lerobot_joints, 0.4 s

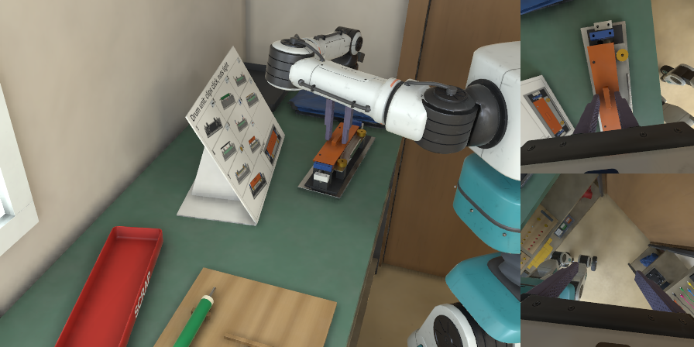R joints -2 113 36 122 -52 103 -136, 290 -331 321, 0 0 -100, 0 -100 0, 128. L joints 94 40 -102 90 94 -81 8, 507 210 81, 0 0 -100, -66 -75 0, 34. Torso joints 365. Base. Camera -620 752 782, 80 -24 -55, -28 -96 1
{"right_j1.pos": -2.1, "right_j2.pos": 113.1, "right_j3.pos": 35.5, "right_j4.pos": 121.8, "right_j5.pos": -52.1, "right_j6.pos": 102.8, "right_j7.pos": -135.8, "right_grip.pos": 100, "left_j1.pos": 94.3, "left_j2.pos": 39.6, "left_j3.pos": -101.5, "left_j4.pos": 89.9, "left_j5.pos": 93.5, "left_j6.pos": -81.4, "left_j7.pos": 8.4, "left_grip.pos": 27, "t1.pos": 364.8, "forward.pos": 0.0, "left.pos": 0.0, "turn_left.pos": 0.0}

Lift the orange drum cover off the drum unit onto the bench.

{"right_j1.pos": -2.1, "right_j2.pos": 113.1, "right_j3.pos": 35.5, "right_j4.pos": 121.8, "right_j5.pos": -52.1, "right_j6.pos": 102.8, "right_j7.pos": -135.8, "right_grip.pos": 100, "left_j1.pos": 93.9, "left_j2.pos": 39.5, "left_j3.pos": -101.6, "left_j4.pos": 89.8, "left_j5.pos": 93.2, "left_j6.pos": -81.0, "left_j7.pos": 8.4, "left_grip.pos": 0, "t1.pos": 364.8, "forward.pos": -0.1, "left.pos": -0.1, "turn_left.pos": 0.0}
